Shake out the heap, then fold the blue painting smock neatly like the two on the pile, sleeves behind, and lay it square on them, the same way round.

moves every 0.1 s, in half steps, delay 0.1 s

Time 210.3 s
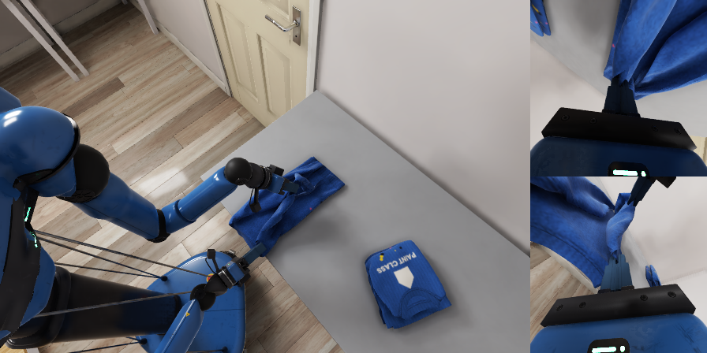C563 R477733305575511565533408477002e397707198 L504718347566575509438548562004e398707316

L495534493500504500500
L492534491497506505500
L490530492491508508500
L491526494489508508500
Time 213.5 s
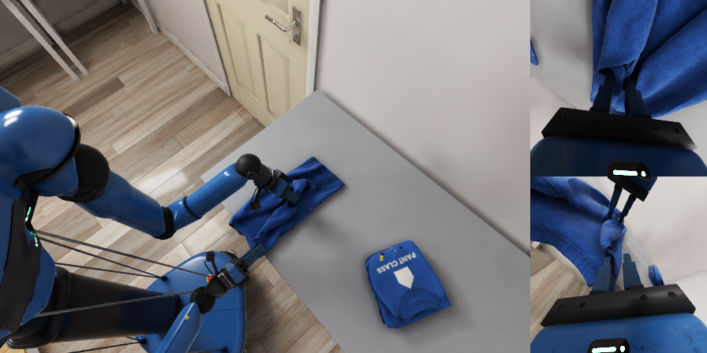C563 R475733304572511568539411474019e396706196 L502732345552585491438545565026e402707318

R479496487515490518500 L490480502
R481498487515490518500 L488482502
R483496487515490514500 L490482502
R484496489514492512500 L490484502
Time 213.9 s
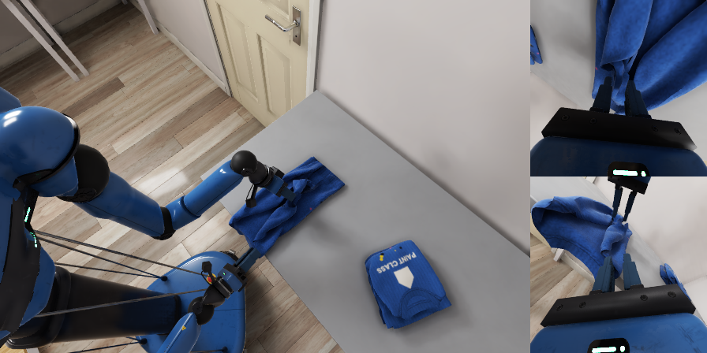C563 R471732301565512575552421467019e392705191 L499728345552585491438545565026e401707318

R488496492510494510500 L492488501
hold
hold
hold
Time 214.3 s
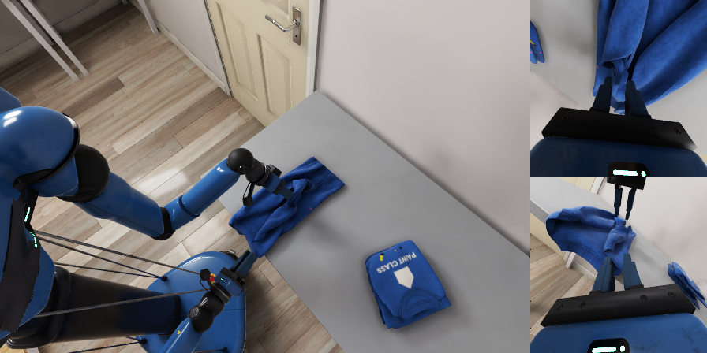C563 R468732299561511578558427465019e390704189 L497726346552585491438545565026e401707318

R500500500
R500500500502500500500 L500498500
R500496498505502505500 L500494500502502500500
R500492498506504511500 L500492500502504500500
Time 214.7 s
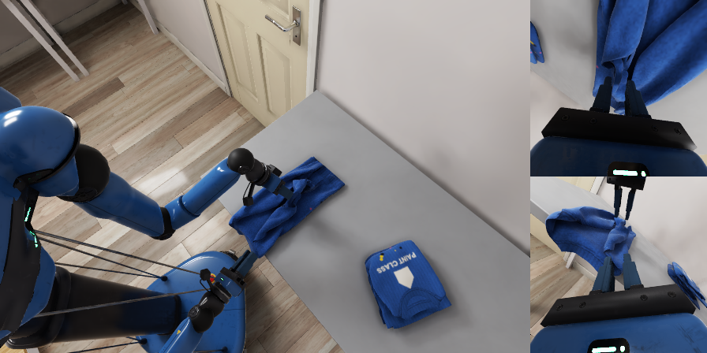C563 R468732299561511578558427464019e390704189 L498726346552585491438545565026e401707318

R500490498507504515500 L500492500502506500500
R500490498507504515500 L500492500504506499500
R499488496509506519500 L502488500504506501500
R501486496511508524500 L502486500506508501500
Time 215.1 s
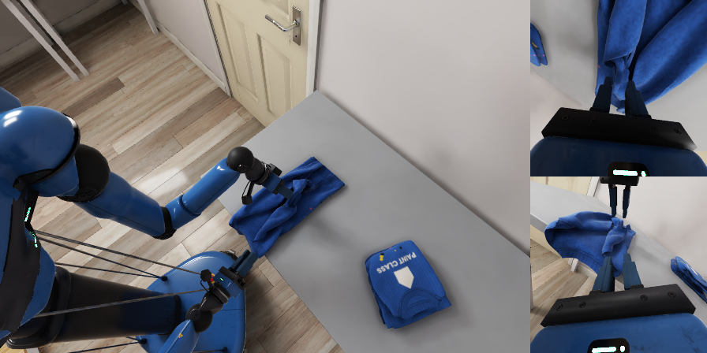C563 R469730299562512577564435459019e389704188 L498724346552585491441543568026e402707318

R503484493513510528500 L502486500506510499500
R503484493514510530500 L502486500506510499500
R503486493514510530500 L502484500506510501500
R505484493516510530500 L502484498506512501500
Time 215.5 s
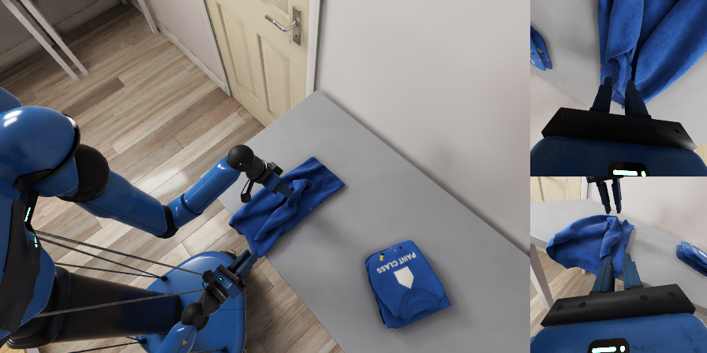C563 R469727297565518574572453449019e389704187 L498721346551585491446540574026e404707319

R504484491516510530500 L502486498506512499500
R506486489515510528500 L504488497506510499500
R506486489515510528500 L504488499506510501500
R506486491516508530500 L504488499506510501500
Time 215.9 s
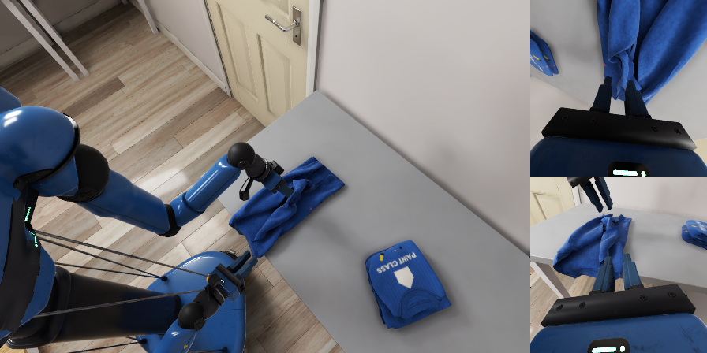C563 R470724295565524572576477439019e388703186 L499718345551586491452537580026e406707320

R508486490516508530500 L504488497506510499500
R508486488515510528500 L504490497508512499500
R508486488515510528500 L504490497508512501500
R508488488514510530500 L504492497506510501500
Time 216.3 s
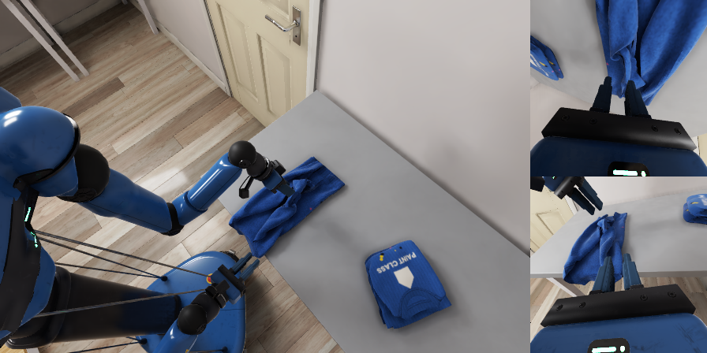C563 R471721293564529571574498433019e387703187 L499716345550586491458533585026e408706321

R510488488514510530500 L506494497506510501500
R510488488515510528500 L506494497506510499500
R512488486513514528500 L505494495506514499500
R513488483509518527500 L505494495506520501500
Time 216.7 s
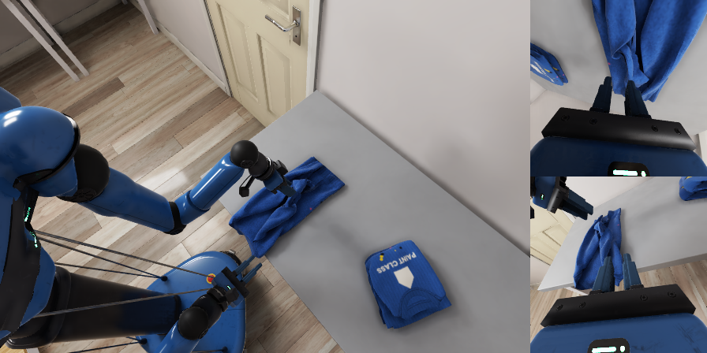C563 R473718290562536570566525429019e386703188 L500714344549587492466528590026e410706322

R517488483507520525500 L507496493508522501500
R521490482507522525500 L510498490508524501500
R525490479507522525500 L512496490507524503500
R529490479507522525500 L514496487507524503500
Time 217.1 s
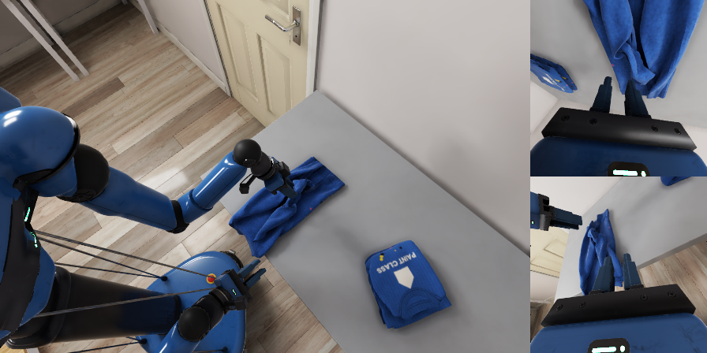C563 R477716287564544563547542423019e387704191 L502713342547587489482522596026e413706323

R533488478507522525500 L516498485508524501500
R534490475507522525500 L517496483508522501500
R536490475507522525500 L517496483506522501500
R538490475505522526500 L519498480506524501500
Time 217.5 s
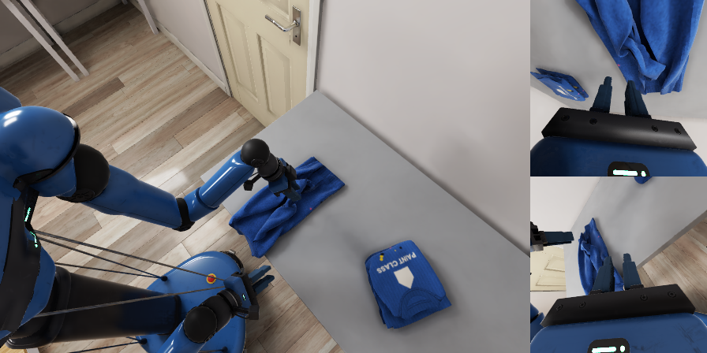C563 R484714281564553555525553419019e390706197 L506713339544589486499517599026e417705324

R540490474505522526500 L521498480508524501500
R542492474507522525500 L520498478508522501500
R542492476507522525500 L522496478506522501500
R542492476507522525500 L522496476506524501500
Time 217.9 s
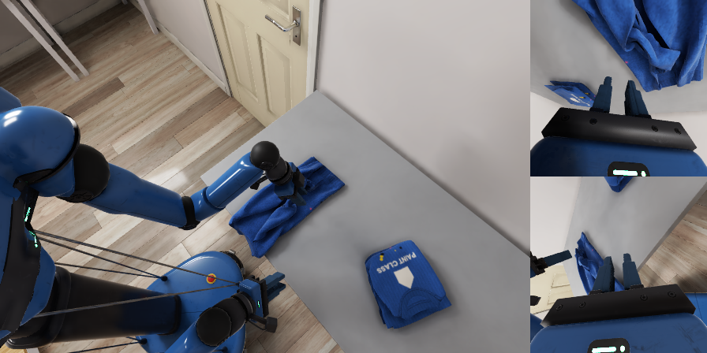C563 R493712276561563547500560420019e397707205 L510712335541590483517511598026e422703324

R542494476507522525500 L522498476508524501500
R542494476507522525500 L522500474508522501500
R540494476507522525500 L524498473506522501500
R540496476505522526500 L523498471506524501500
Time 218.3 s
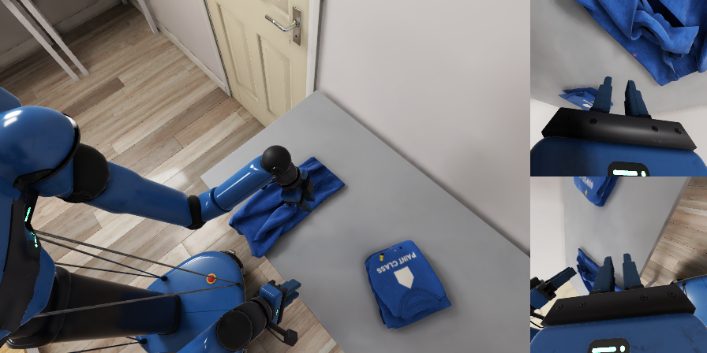C563 R501711271556571542478562425019e408707212 L514712330537591482532506595026e428702324

R541498478505522526500 L521498472508524501500
R539500481507522525505 L521500472508524501503
R537502481505522526500 L521500472506526501500
R537502481500524524509 L521500470507530503507
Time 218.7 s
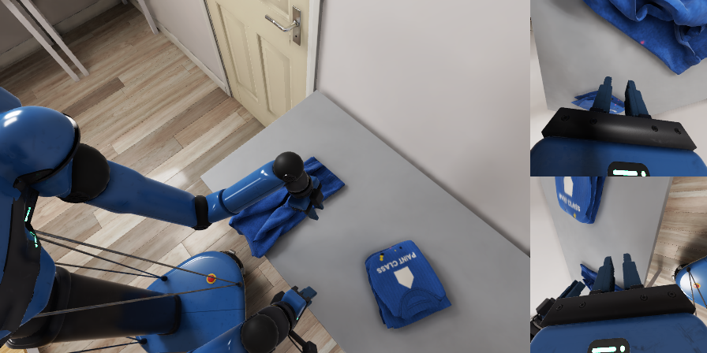C563 R511710265547580537451558435019e421705217 L520712323532593480550501586026e434699323

R539502481498526525500 L522500465507534505500
R540504483498526525513 L524502463507536505510
R540506483498526525500 L526504463509536504500
R540506483498526525505 L527504460509536504503
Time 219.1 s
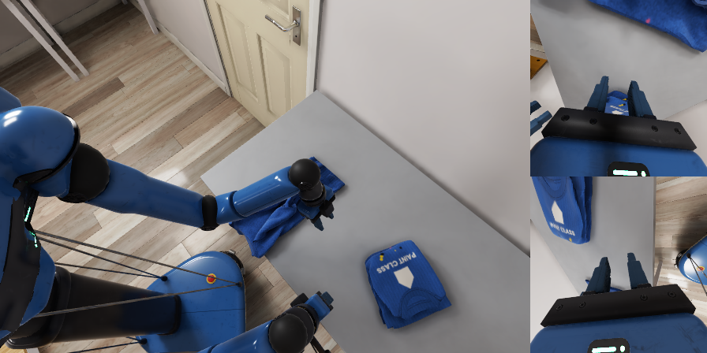C563 R520711261537588529430547447032e434701220 L525712315524594478571498571036e441696321

R542504484498526525500 L527504457507536505500
R542506486498526525504 L528504454507534503504
R540508487498526525500 L530504454507534503500
R542508486498526525504 L530504454507536505503
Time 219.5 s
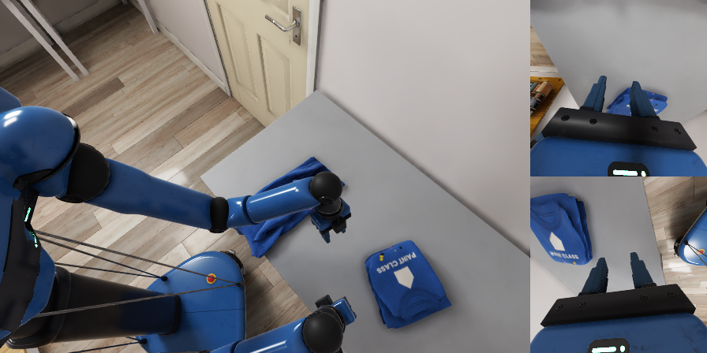C563 R528712258526594522414533460041e447694223 L530713307516596478586498552043e450690317

R543508488498528525500 L532506451507536505500
R543508490498526525504 L531506450507534503504
R543510488500526522500 L533506449507534503500
R543510490500526522500 L533506449509536504500
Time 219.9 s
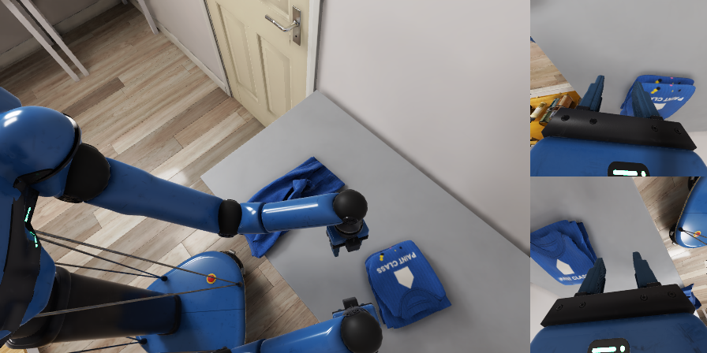C563 R538715255509598517403512481049e461685225 L538715295506598481597499523050e459683312

R531506494499520516500 L523504461507526503500
R513500496 L509500484502510500500
hold
R496498501500500500500
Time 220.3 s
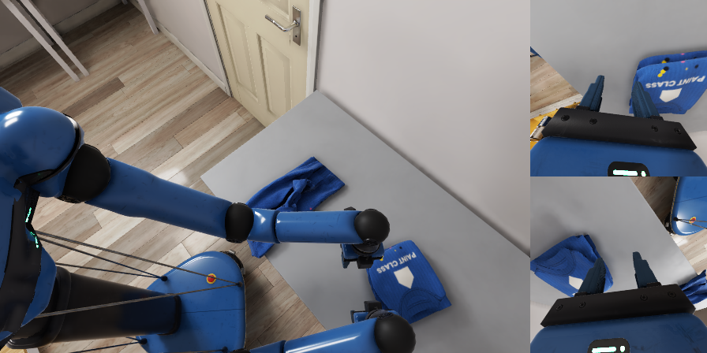C563 R545717253499599516400500495049e469676225 L543716287500599485600500505050e466676307

hold
hold
B501500503
B503499513
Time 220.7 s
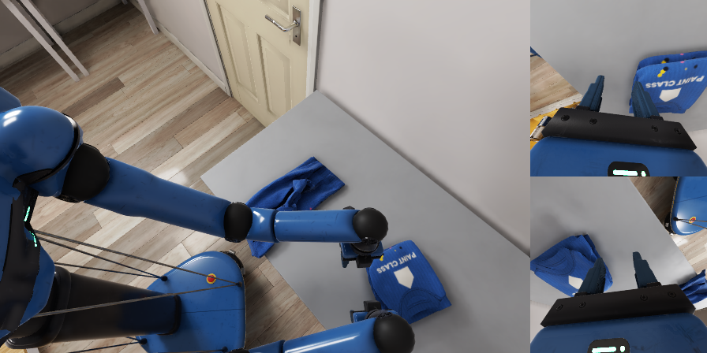C563 R545716254499599516400500495049e469676225 L543716288501599484600500505050e465676307

L500500500 B506499526
B509499539
B511498550
B513498560
